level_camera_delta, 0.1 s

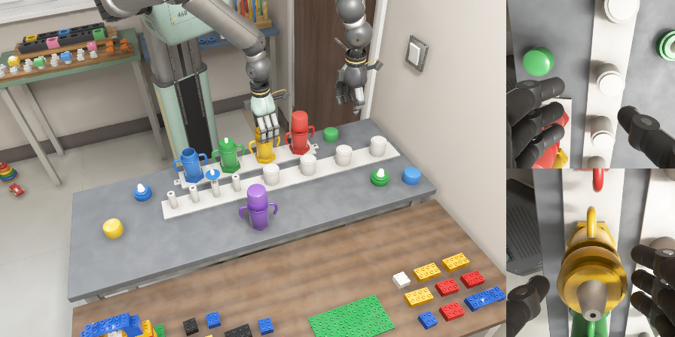R -25 801 1049, 0 100 0, 39 0 -92, 71, tips 0 -45 145, 23 42 146, 0 43 146, -23 43 146. L 259 721 1052, 0 100 0, 29 0 -96, 46, tips 0 33 145, 23 -30 147, 0 -31 147, -23 -30 146. Base. Camera 933, -5 68 73, 100 7 0

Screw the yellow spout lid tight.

R501500500500500500498t500502500i500498500m500498500r500498500 L500500500500500500499t500500500i500500500m500499500r500500500 B500500500
